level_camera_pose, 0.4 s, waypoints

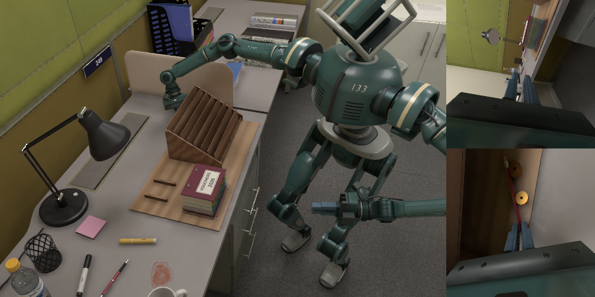R -200 1018 1317, 27 87 -42, -96 25 -9, 6. L 274 917 732, -99 8 12, 8 100 -2, 13. Base. Camera 1047, -1 67 74, 100 2 0
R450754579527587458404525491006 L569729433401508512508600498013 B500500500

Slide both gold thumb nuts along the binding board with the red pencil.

R450752580526587457404527495006
